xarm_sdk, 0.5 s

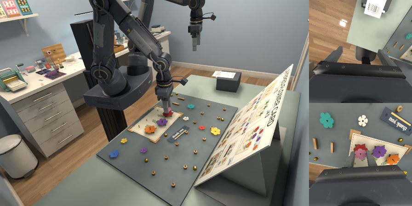R 405 -248 56, 0 0 -100, 7 -100 0, 35. L 469 162 228, 0 0 -100, 0 -100 0, 110. Base. Camera 653 -888 522, -37 76 -53, 92 36 -13
right.set_servo_cartesian([405.1, -248.3, 55.7, 180.0, -0.1, 3.9])
right.set_gripper_position(274)
left.set_servo_cartesian([468.9, 162.1, 228.1, -179.9, 0.1, 0.0])
left.set_gripper_position(850)
base.move(0.0, 0.0, 0.0)

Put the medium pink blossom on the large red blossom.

right.set_servo_cartesian([404.9, -248.7, 42.0, 179.9, -0.1, 3.9])
right.set_gripper_position(260)
left.set_servo_cartesian([469.0, 162.3, 228.0, -179.9, 0.1, 0.0])
base.move(-0.1, 0.0, 0.0)
